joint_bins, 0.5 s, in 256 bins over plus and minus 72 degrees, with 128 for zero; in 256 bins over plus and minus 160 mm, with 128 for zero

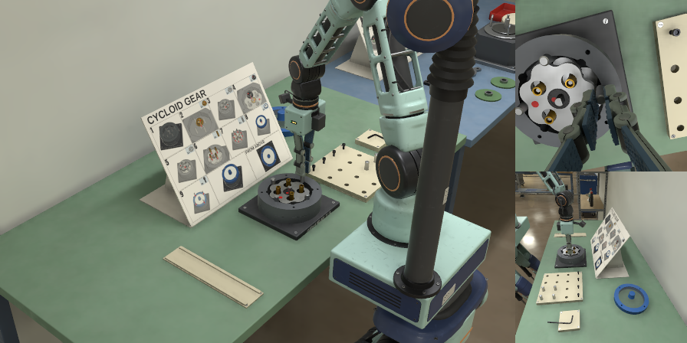R joints 24 22 3 122 -2 36 -22, 401 -147 88, 0 0 -100, 4 -100 0, 11. Torso joints 375. Base. Camera -492 1080 1064, 54 -64 -55, -76 -65 0

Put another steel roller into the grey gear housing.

128 133 128 129 128 122 128 0 128 128 128 128
